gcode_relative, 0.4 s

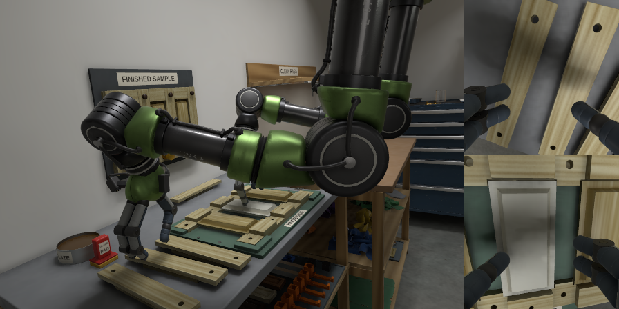R 433 -21 52, 2 -20 -98, 7 -98 20, 65, tips 0 -42 146, 12 40 147, -12 40 147. L 437 332 60, -3 12 -99, 19 -97 -12, 59, tips 0 38 137, 12 -38 140, -12 -38 140. Base. Camera 3 678 320, 56 -81 -19, -83 -55 -9

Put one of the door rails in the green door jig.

T1 G91 G1 X-8.7 Y-63.7 Z8.9 A-15.9 B-2.1 C30.3 S64.7
T2 G91 G1 X-4.2 Y-23.8 Z-20.3 A-4.9 B-0.6 C-4.6 S41.1
T2 M100 (thumb) 0.0 -1.7 1.7
T2 M100 (index) 0.0 2.9 -0.3
T2 M100 (middle) 0.0 2.9 -0.3
